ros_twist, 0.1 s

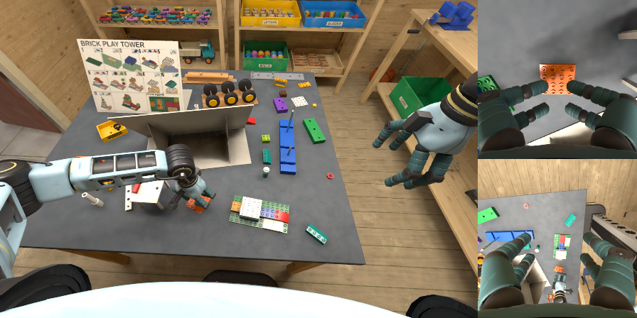R 362 -290 1132, 0 8 -100, -100 5 0, 76, tips 18 -46 131, 19 46 131, -19 46 131, -19 -46 131. L 375 166 842, 0 0 -100, 40 92 0, 21, tips 19 19 109, 19 -19 109, -19 -19 109, -19 19 109. Base. Head 4 56. Camera 124 4 1467, 56 4 -83, 7 -100 0

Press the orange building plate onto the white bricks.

right_twist: {linear: {x: 0.000, y: 0.000, z: 0.000}, angular: {x: 0.00, y: 0.00, z: 0.00}}
right_gripper: {position: 0.076}
right_thumb: {thumb_x: 0.000, thumb_y: 0.000, thumb_z: 0.000}
right_index: {index_x: 0.000, index_y: 0.000, index_z: 0.000}
right_middle: {middle_x: 0.000, middle_y: 0.000, middle_z: 0.000}
right_ring: {ring_x: 0.000, ring_y: 0.000, ring_z: 0.000}
left_twist: {linear: {x: 0.002, y: 0.002, z: -0.078}, angular: {x: 0.00, y: 0.00, z: 0.00}}
left_gripper: {position: 0.021}
left_thumb: {thumb_x: 0.000, thumb_y: 0.000, thumb_z: 0.000}
left_index: {index_x: 0.000, index_y: 0.000, index_z: 0.000}
left_middle: {middle_x: 0.000, middle_y: 0.000, middle_z: 0.000}
left_ring: {ring_x: 0.000, ring_y: 0.000, ring_z: 0.000}
cmd_vel: {linear: {x: 0.000, y: 0.000}, angular: {z: 0.00}}
head: {pan: 0.00, tilt: 0.00}
